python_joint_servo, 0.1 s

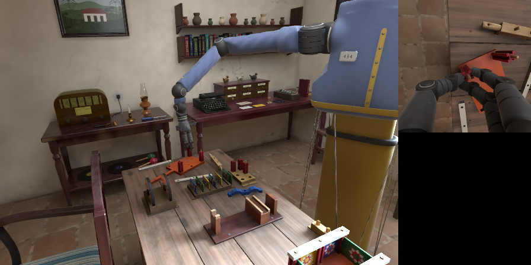R joints 78 91 -111 91 -57 9 24, 443 -803 76, 0 16 -99, 42 90 14, 0, tips 0 -11 174, 15 21 179, -15 -4 172. Torso joints 918. Base. Camera 1353 223 676, -66 -67 -34, -70 71 -4
arm.servo_j([1.356, 1.595, -1.940, 1.585, -0.992, 0.150, 0.422])
arm.gripper.move(0.000)
arm.move_thumb(0.000, -0.011, 0.174)
arm.move_index(0.015, 0.021, 0.179)
arm.move_middle(-0.015, -0.004, 0.172)
torso.move(0.918)
base.move(0.000, 0.000, 0.000)

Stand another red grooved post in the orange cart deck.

arm.servo_j([1.356, 1.595, -1.940, 1.586, -0.991, 0.149, 0.422])
arm.move_thumb(0.000, -0.013, 0.174)
arm.move_index(0.015, 0.022, 0.179)
arm.move_middle(-0.015, -0.002, 0.172)
